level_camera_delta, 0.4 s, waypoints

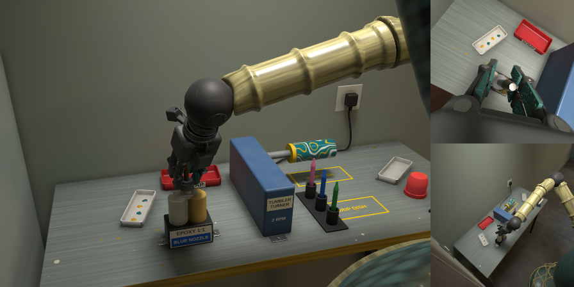R -68 448 796, -25 86 46, 89 1 47, 31. Camera 613, 0 43 90, 100 1 0

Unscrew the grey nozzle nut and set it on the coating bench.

R496501497500438499470
